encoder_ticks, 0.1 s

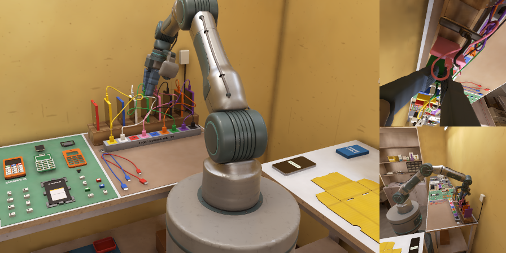R joints -12 44 69 19 74 -111, 650 208 171, -17 29 -94, -89 -45 2, 10. Torso joints 171. Base. Camera -764 213 622, 91 -11 -39, -11 -99 3
1917,2550,2834,2269,2889,780,10,171,0,0,2048

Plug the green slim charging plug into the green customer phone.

1916,2548,2837,2269,2888,780,6,171,0,0,2048
